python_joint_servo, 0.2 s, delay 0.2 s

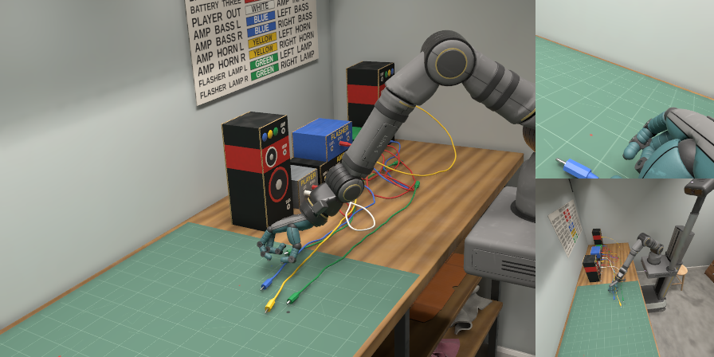R joints -31 46 -4 102 150 19 -111, 521 306 34, -1 53 -85, 100 7 4, 11, tips 15 23 90, 14 56 91, 5 37 62. Torso joints 547. Base. Camera -144 1271 664, 53 -77 -35, -84 -54 -7
arm.servo_j([-0.542, 0.796, -0.071, 1.784, 2.615, 0.335, -1.938])
arm.gripper.move(0.011)
arm.move_thumb(0.015, 0.023, 0.090)
arm.move_index(0.014, 0.056, 0.091)
arm.move_middle(0.005, 0.037, 0.062)
torso.move(0.547)
base.move(0.000, 0.000, 0.000)

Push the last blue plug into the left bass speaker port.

arm.servo_j([-0.673, 0.923, -0.155, 1.673, 2.674, 0.347, -1.890])
arm.gripper.move(0.010)
